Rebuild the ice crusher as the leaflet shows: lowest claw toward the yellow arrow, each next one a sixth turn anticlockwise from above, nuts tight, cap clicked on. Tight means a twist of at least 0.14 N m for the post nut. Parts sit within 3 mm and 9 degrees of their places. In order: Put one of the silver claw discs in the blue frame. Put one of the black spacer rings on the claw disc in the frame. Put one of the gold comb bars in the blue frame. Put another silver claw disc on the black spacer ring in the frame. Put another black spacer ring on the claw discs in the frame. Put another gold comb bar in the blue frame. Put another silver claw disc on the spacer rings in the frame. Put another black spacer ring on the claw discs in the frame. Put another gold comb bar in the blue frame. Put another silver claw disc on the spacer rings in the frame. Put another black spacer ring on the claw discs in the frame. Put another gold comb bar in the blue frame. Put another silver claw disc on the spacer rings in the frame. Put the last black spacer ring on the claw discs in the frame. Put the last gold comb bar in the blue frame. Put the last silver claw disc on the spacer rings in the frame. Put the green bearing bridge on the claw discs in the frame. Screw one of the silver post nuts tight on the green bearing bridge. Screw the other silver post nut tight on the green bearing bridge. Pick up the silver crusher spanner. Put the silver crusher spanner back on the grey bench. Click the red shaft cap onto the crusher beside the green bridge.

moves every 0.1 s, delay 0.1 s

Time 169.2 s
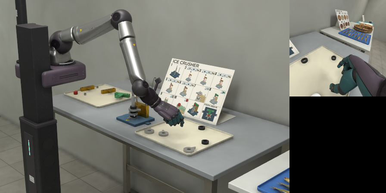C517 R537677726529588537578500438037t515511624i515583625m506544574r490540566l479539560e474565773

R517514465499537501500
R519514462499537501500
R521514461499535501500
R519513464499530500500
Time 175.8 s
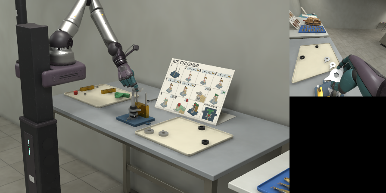C517 R489651795546589502504500400026t515518624i515574625m506545563r490543556l478542551e420544868

R488505518
hold
hold
R500500498
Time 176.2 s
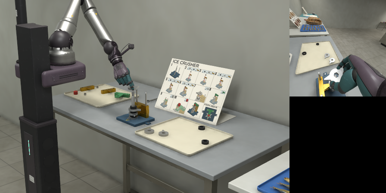C517 R486653800545589502504500400026t516518624i515574625m506545563r490543556l478542551e415545870

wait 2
R500500499
R501500499
R501501498
hold
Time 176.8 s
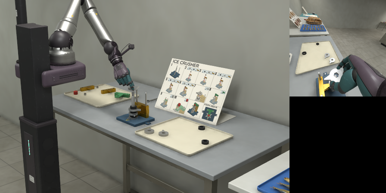C517 R486653800545589502505500400026t516518624i515574625m506545563r490543556l478542551e415545870

hold
R500499499
Rt500517497
hold
R500501498
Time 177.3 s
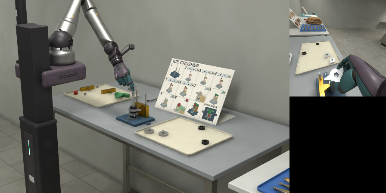C517 R486653800545589502505500400026t516518624i515574625m506545563r490543556l478542551e415545870

R500503498
R501506497
R500508498
R500510498
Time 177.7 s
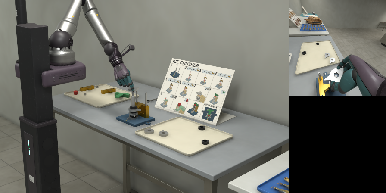C517 R486655800545589502505500400026t515518624i515574625m506545563r490543556l478542551e417547871

R500513499
R500515499
R500516499
R499514498
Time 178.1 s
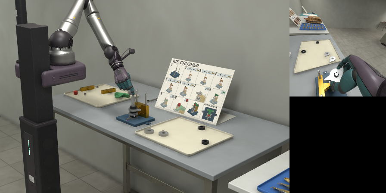C517 R486660800545589502505500400026t515518624i515574625m506545563r490543556l478542551e420553874

R499513498
R499509498
R500505499
hold
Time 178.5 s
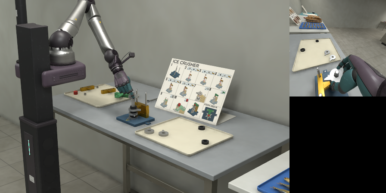C517 R486664800545589502505500400026t515518624i515574625m506545563r490543556l478542551e422557875

hold
hold
hold
Rt503517497
hold
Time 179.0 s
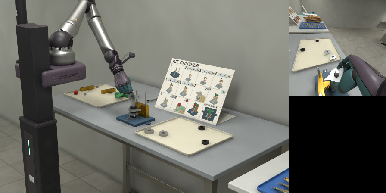C517 R486664800545589502505500400026t515518624i515574625m506545563r490543556l478542551e422557875

hold
R499508499
R499517499
R500524499
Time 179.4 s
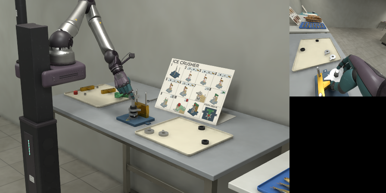C517 R486668800545589502505500400026t517518624i515574625m506545563r490543556l478542551e423560876

R500525499
R500520498
R499515498
R500508499t500516497
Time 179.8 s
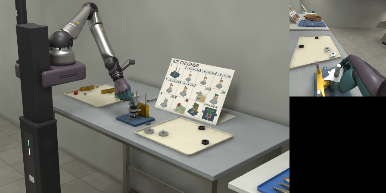C517 R486675800545589502505500400026t517518624i515574625m506545563r490543556l478542551e426568879

hold
R500500499
hold
hold
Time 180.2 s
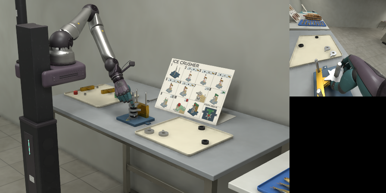C517 R486675800545589502505500400026t516518624i515574625m506545563r490543556l478542551e426569879

Rt501508499i501492499
R500498499t501500500i500499500
Rt500498500i500502500
R499496499t500496500i500504500
R499489499t499492500i500508500m500499503r500499502l500499501
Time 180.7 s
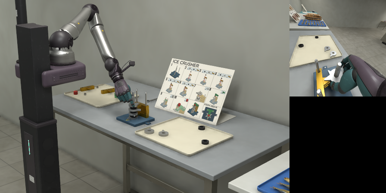C517 R486675800545589502505500400029t516516624i515576626m506545563r490543556l478542551e426568879

R500478498t499494500m500500506r501496504l501497503
R502461497500499499500i500504500m500500506r500499505l501498505
R506450494500498499500t500500499m500500506r500499503
R520462480500497500500t500501500m500499505r500501505l500500502
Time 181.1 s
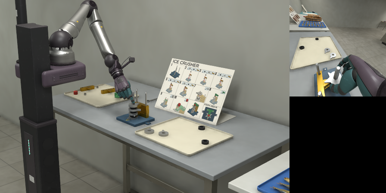C517 R487666800546589503505500400038t515510624i514583626m506544569r490541560l478539555e422556875

R537484464500497500500m500499504l500501503
R551505452500497500500m500500503
R556514449500497500500r500500502l500500503e574519467
R555518449500497500500e569523464
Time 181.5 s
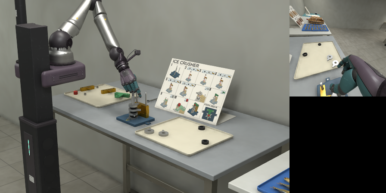C517 R500660788545589504509500400037t515511624i515583626m506543574r490541564l478540558e442554864

R553519449500497500500r500499501e564523458
R553519449500497500500r500499501l501500501
R554519449500497500500
R554519449500497500500
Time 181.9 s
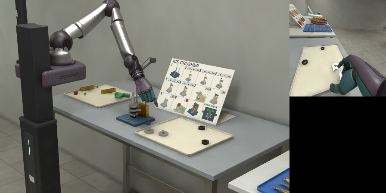C517 R522668768545589506513500401037t515511624i515583626m506544574r490540566l479539560e463561847

R554519449500496499500
R554519450500496499500
R554519450500497499500
R554519451500497500500
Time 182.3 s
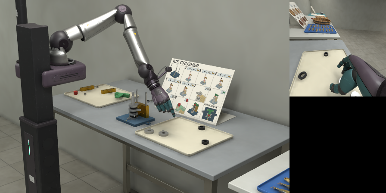C517 R539674752544589508517500401037t515511624i515583626m506544574r490540566l479539560e477567824

R553519451500497500500
R553519452500497500500
R551518453
R545515460500499499500e501529427
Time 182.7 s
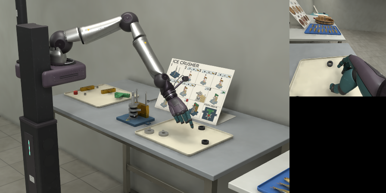C517 R558681734543590510521500402037t515511624i515583626m506544574r490540566l479539560e482575796

R535510468500499499500
R521505481
hold
hold
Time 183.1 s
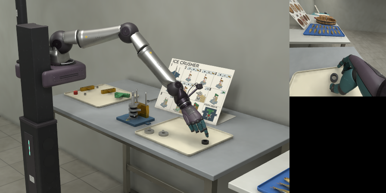C517 R570685723544589510522500402037t515511624i515583626m506544574r490540566l479539560e481582780

hold
hold
hold
hold
R498499501
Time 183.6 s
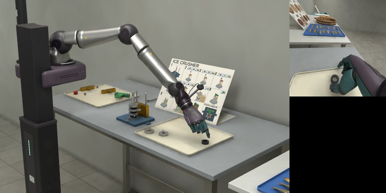C517 R570685724544589510522500402037t515511624i515583626m506544574r490540566l479539560e481582780

R497499501
hold
hold
hold
R499507500499500500500
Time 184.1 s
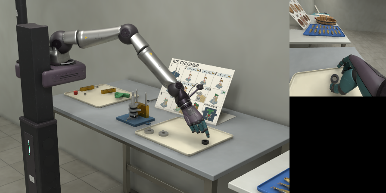C517 R570685724544589510522500402037t515511624i515583626m506544574r490540566l479539560e482582781

R500516500
R500523501
R499523500499500499500
R498517500
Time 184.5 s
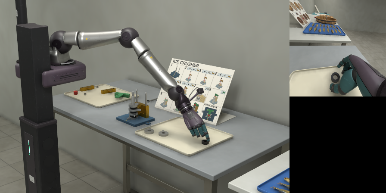C517 R570692724544589509522499402037t515511624i515583626m506544574r490540566l479539560e483589782

R498512501
hold
hold
hold
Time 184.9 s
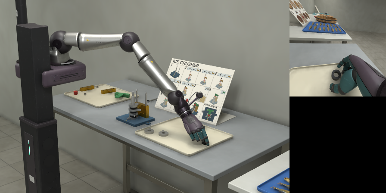C517 R570695724544589509522499402037t515511624i515583626m506544574r490540566l479539560e483592783

R499500499t500505500i501495500
Rt500511500i501489500
Ri500489500
Rt499511500i500487500
Rt499510500i500489500
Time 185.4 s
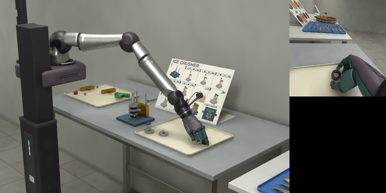C517 R570695724544589509522499402022t516521625i515571626m506544574r490540566l479539560e483592782

Rt499510500i500493500
Rt499502499i500495499
Rt499507498i501490497m500500498r500500498l500500498
Rt500513496i503484495m500500497r500500497
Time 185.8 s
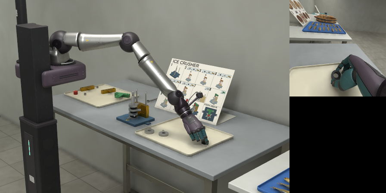C517 R570695724544589509522499402016t516523625i515566626m506544574r490540566l479539559e483592782

Rt500515496i503484495m500500497l501500497
Rt500517496i502483495m500500497r500500497
Rt499514497i501486496m500500497r500500497l501500498
Rt499512497i501487496m500500497r500500497l500500498
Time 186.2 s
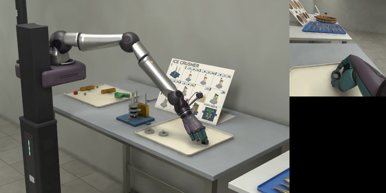C517 R570695724544589509522499402015t517524624i515565625m506544570r490540562l479539556e483592782

Rt499514497i502486496m500500497r500500497l500500498
Rt500516496i503484495m500500497r500500497l500500498
Rm500500497l500501498
R498498501m500500497r500501498l500501498
R495492504t499511498i501488497m500500497l500501498
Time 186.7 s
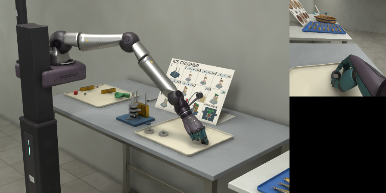C517 R570695724544589509522499402015t516524624i516565625m507544566r490540559l479540553e483592783

R489484509t499507499i500492498m500501498
R478478519500500500500r499501499l500501499
R467475530t501508498r499502499
R457475538t501509498m500500501
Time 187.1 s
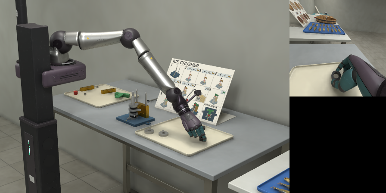C517 R565690728544589509522499402017t515523625i515565626m507545563r490541557l478541552e484584794

R452474542t501510498i501491498
R450474543t501512498i502489497m499500500
R449474544t501513497i502487496m500500499
R449475544t501515497i502486496r500501499e478478562
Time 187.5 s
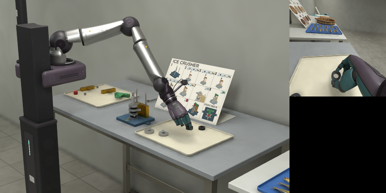C517 R549681743545589509522499402016t516524624i515565626m506545564r490542557l478542551e480575820

R449476544t501516496i502484495e473479561
R449476544t502517496e469479557
R449476545501500501500e465478553
R449476545
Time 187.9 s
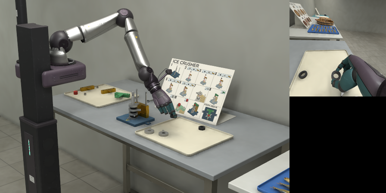C517 R531672759545589509522499402016t516524624i515565625m507545563r490543556l478542551e470567841

R450476545
R450476545
R450476544
R449476544
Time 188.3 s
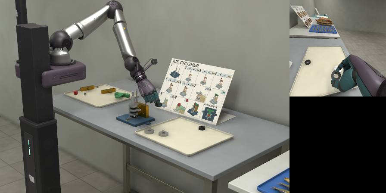C517 R514664775544589509522499402016t516524624i515565625m507545563r490543556l478542551e453558857

R450476544
R451477543
R453479542
R459487535501500500500
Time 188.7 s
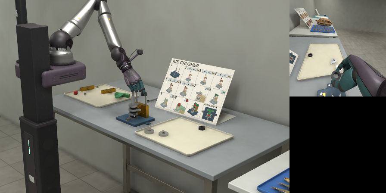C517 R496655791544589509522499402016t516524624i515565625m507545563r490543556l478542551e429548867

R468495527
R482500515
Rt501512497i502488497
Rt500508498i501492498
